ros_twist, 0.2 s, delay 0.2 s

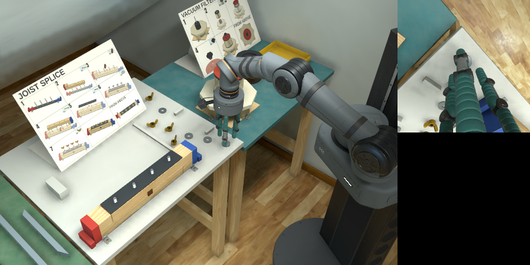R 331 -322 37, 0 -1 -100, -45 89 -1, 44. Base. Camera 820 678 1107, -26 -68 -69, -93 36 -1

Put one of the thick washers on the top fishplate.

twist: {linear: {x: 0.001, y: -0.001, z: -0.037}, angular: {x: 0.00, y: 0.00, z: 0.00}}
gripper: {position: 0.044}
cmd_vel: {linear: {x: 0.000, y: 0.000}, angular: {z: 0.00}}
